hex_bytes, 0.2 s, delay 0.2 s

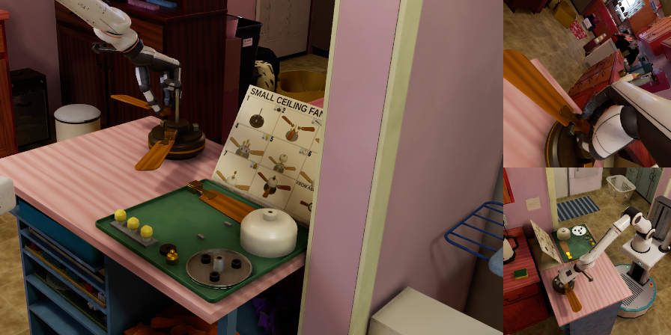R -228 637 1770, 24 95 -19, 63 -1 78, 25, tips 21 46 175, 33 92 178, 8 92 177, -15 61 80, -31 59 72. Base. Camera 765, 2 42 91, 100 -6 0

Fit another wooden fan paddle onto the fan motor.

82D7F1889800800800ECB800800800800800800800800800800800800800800800800800800
